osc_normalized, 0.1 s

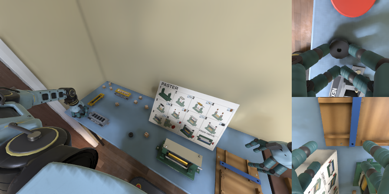R 456 -324 142, 0 24 -97, -100 0 0, 66, tips 19 -41 131, 19 41 131, -19 41 131, -19 -41 131. L 278 654 18, 0 0 -100, 98 20 0, 22, tips 18 18 130, 19 -21 131, -19 -6 126, -19 6 126. Base. Camera 124 39 637, 62 34 -71, 48 -88 0

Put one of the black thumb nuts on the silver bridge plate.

[0.000, 0.000, 0.000, 0.000, 0.000, 0.000, -0.19, 0.000, 0.000, 0.000, 0.000, 0.000, 0.000, 0.000, 0.000, 0.000, 0.000, 0.000, 0.000, 0.015, -0.071, 0.080, -0.004, 0.001, 0.027, 0.86, 0.000, 0.000, 0.000, 0.000, 0.000, 0.000, 0.000, 0.000, 0.000, 0.000, 0.004, 0.006, 0.000, 0.000, 0.000]
